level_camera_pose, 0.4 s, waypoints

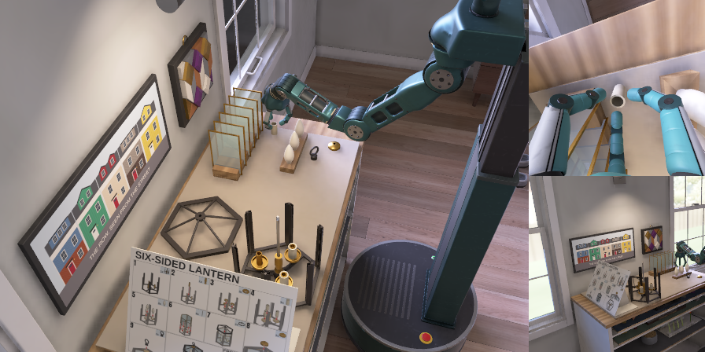R 0 1228 1484, -6 99 11, 46 13 -88, 36, tips 0 -27 152, 23 13 152, -23 13 152. Base. Camera 2116, -2 71 70, 100 3 0
R500807621494599511546513412036t500500500i500500500m500500500 B500500500

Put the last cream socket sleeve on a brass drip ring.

R500810621
